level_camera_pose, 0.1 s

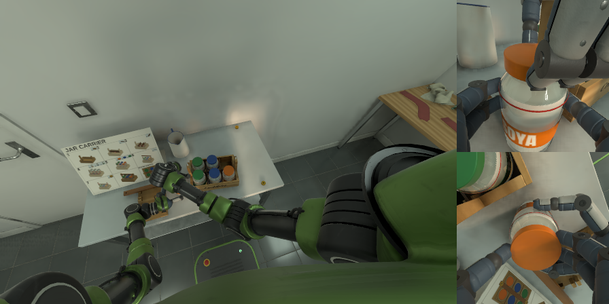R -268 806 356, -11 99 1, -19 -1 -98, 48, tips 0 -31 144, 12 34 146, -12 35 146. L -272 860 350, 47 21 86, 88 0 -48, 63, tips 0 40 145, 12 -40 146, -12 -40 146. Base. Head -17 56. Camera 926, 0 83 56, 100 0 0
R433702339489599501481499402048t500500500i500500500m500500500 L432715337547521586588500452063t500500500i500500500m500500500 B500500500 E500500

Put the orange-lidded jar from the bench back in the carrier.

R433701339490599505459500409032t500533487i500471492m500470491 L432715337546521586588500453048t500464491i500531492m500530493
